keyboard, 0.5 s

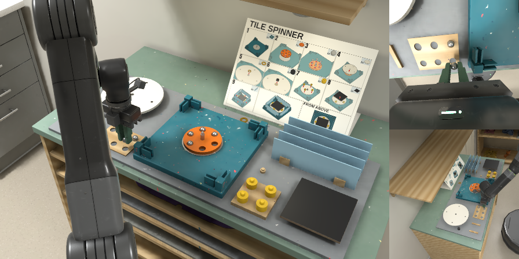R -217 826 937, 0 100 0, 85 0 -53, 17. Base. Camera 888, -1 65 76, 100 1 0

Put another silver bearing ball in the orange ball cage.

> d91 r32 s13 x17
